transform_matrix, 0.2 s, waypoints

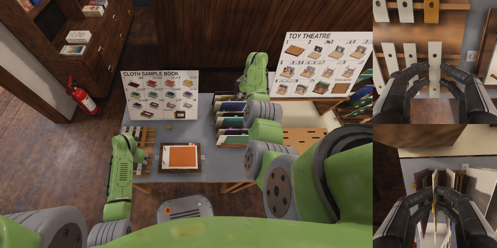R 631 -417 942, 9 -1 -100, -98 16 -9, 0, tips 18 -8 146, 18 8 146, -18 8 146, -18 -8 146. L 375 187 828, 1 0 -100, -20 -98 0, 19, tips 18 17 146, 18 -18 146, -18 -17 146, -18 17 146. Base. Head -10 60. Camera 100 -13 1645, 49 -9 -87, -17 -98 0
right matrix: -0.162 -0.983 0.087 0.631 -0.987 0.162 -0.012 -0.417 -0.003 -0.088 -0.996 0.942; gripper: 0.000; thumb: 0.018 -0.008 0.146; index: 0.018 0.008 0.146; middle: -0.018 0.008 0.146; ring: -0.018 -0.008 0.146
left matrix: 0.980 -0.197 0.006 0.375 -0.197 -0.980 0.003 0.187 0.005 -0.004 -1.000 0.828; gripper: 0.019; thumb: 0.018 0.017 0.146; index: 0.018 -0.018 0.146; middle: -0.018 -0.017 0.146; ring: -0.018 0.017 0.146
base: 0.000 0.000 0.000
head: -0.175 1.046

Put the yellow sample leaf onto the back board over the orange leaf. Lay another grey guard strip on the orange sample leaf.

right matrix: -0.162 -0.983 0.088 0.631 -0.987 0.162 -0.012 -0.418 -0.002 -0.089 -0.996 0.977; thumb: 0.018 0.004 0.140; index: 0.018 -0.010 0.136; middle: -0.018 -0.011 0.136; ring: -0.018 0.011 0.137
left matrix: 0.980 -0.197 0.005 0.377 -0.197 -0.980 0.002 0.170 0.004 -0.002 -1.000 0.861; gripper: 0.004; thumb: 0.018 0.003 0.140; index: 0.018 0.000 0.138; middle: -0.018 0.001 0.138; ring: -0.018 0.000 0.138
